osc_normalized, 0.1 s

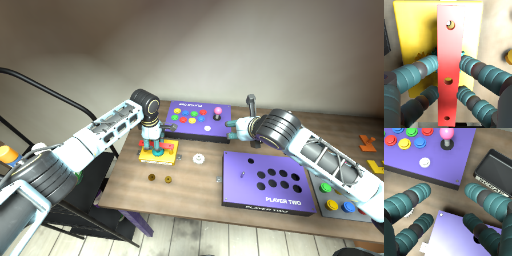R 492 -209 218, 65 4 -76, 6 -100 0, 33, tips 19 -25 131, 19 24 131, -19 24 131, -19 -24 131. L 552 81 87, 0 0 -100, -97 24 0, 16, tips 19 17 130, 19 -15 131, -19 -16 130, -19 16 130. Base. Head -7 50. Camera 130 -10 681, 63 -8 -77, -12 -99 0

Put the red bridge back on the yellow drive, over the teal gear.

[0.000, 0.000, 0.000, 0.000, 0.000, 0.000, 0.42, 0.000, 0.000, 0.000, 0.000, 0.000, 0.000, 0.000, 0.000, 0.000, 0.000, 0.000, 0.000, 0.004, -0.002, -0.006, 0.001, 0.001, 0.021, 0.97, 0.000, 0.000, 0.000, 0.000, 0.000, 0.000, 0.000, 0.000, 0.000, 0.000, 0.000, 0.000, 0.000, 0.000, 0.000, 0.000, 0.000]
